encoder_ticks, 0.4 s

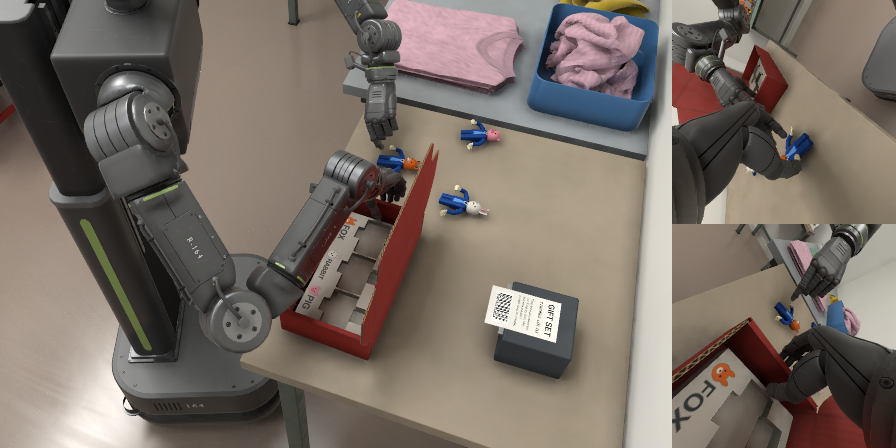R joints 27 40 -42 121 47 -69 -19, 455 -97 830, 24 -9 -97, 37 93 0, 34, tips 13 16 104, 18 62 105, 3 62 105, -11 63 102, -23 64 91. L joints 88 45 -112 104 -67 34 105, 473 84 837, 30 -11 -95, 33 94 0, 22, tips 12 -15 104, 12 -63 105, 5 -36 62, -8 -34 56, -18 -33 50. Torso joints 681. Base. Camera 344 -871 1760, 2 62 -79, 100 -3 0
2359,2500,1569,3425,2579,1263,1834,34,13,16,104,18,62,105,3,62,105,-11,63,102,-23,64,91,3052,2565,775,3237,1287,2431,3237,22,12,-15,104,12,-63,105,5,-36,62,-8,-34,56,-18,-33,50,681,0,0,2048

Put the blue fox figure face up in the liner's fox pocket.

2432,2530,1543,3458,2624,1239,1885,34,13,16,104,18,62,105,3,63,106,-11,63,102,-23,64,91,3016,2507,743,3205,1237,2361,3288,22,12,-15,104,12,-63,105,5,-36,62,-8,-34,55,-18,-33,49,680,0,0,2048
